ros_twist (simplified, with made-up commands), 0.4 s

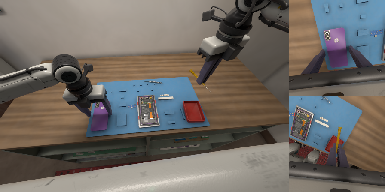R 414 -275 183, 0 1 -100, 25 -97 -1, 6. L 400 165 42, 0 0 -100, -4 -100 0, 86. Base. Head -8 54. Camera 142 -10 500, 58 -8 -81, -13 -99 0

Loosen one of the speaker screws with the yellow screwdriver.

right_twist: {linear: {x: 0.011, y: 0.092, z: 0.004}, angular: {x: 0.21, y: -0.16, z: 0.31}}
right_gripper: {position: 0.000}
left_twist: {linear: {x: 0.038, y: -0.064, z: 0.178}, angular: {x: -0.31, y: 0.22, z: 0.00}}
left_gripper: {position: 0.086}
cmd_vel: {linear: {x: 0.000, y: 0.000}, angular: {z: 0.000}}
head: {pan: 0.00, tilt: 0.00}
